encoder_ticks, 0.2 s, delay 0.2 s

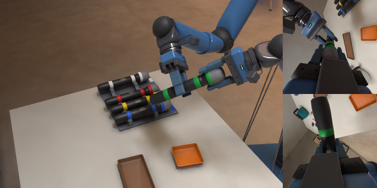R joints -5 32 93 49 -96 77, 631 -3 292, 21 77 -60, -72 -29 -63, 38. L joints -9 14 128 27 -86 -122, 573 36 341, 66 -56 -50, -22 49 -84, 47. Torso joints 705. Base. Camera 1148 652 916, -39 -70 -60, -85 52 -5
1995,2407,3103,2605,952,2921,38,1945,2207,3503,2350,1068,658,47,705,0,0,2048

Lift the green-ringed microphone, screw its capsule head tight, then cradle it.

1996,2407,3104,2606,951,2921,29,1944,2206,3505,2349,1069,179,58,705,0,0,2048
